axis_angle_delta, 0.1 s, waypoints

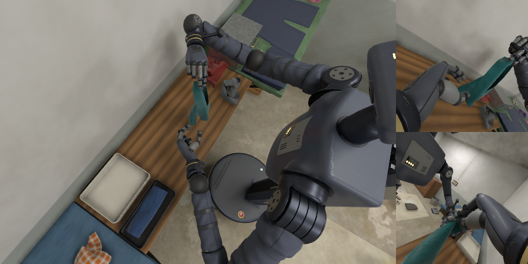R 480 -35 332, -39 51 -77, -46 61 64, 0, tips 13 41 125, 25 45 124, 6 51 127, -10 43 56, -22 42 51. L 434 85 186, 13 -98 -17, -99 -13 0, 32, tips 15 -23 124, 24 -70 126, 6 -70 125, -10 -40 66, -22 -39 60. Base. Camera 308 346 876, 14 -35 -92, -85 -51 7

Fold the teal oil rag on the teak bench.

right position: 0.0 0.0 0.0; rotation: 0.01 0.07 -1.00 0.4; thumb: 0.4 2.4 -1.0; index: -0.4 -0.8 -0.4; middle: -0.1 -1.4 -0.8; ring: 0.0 0.0 0.0; little: 0.1 0.0 0.0
left position: 0.0 0.0 -0.1; rotation: 0.80 -0.16 -0.58 0.4; gripper: 3.3; thumb: 0.0 0.0 0.0; index: 0.0 0.0 0.0; middle: 0.0 -0.1 0.0; ring: 0.0 0.0 -0.1; little: 0.1 0.0 0.0
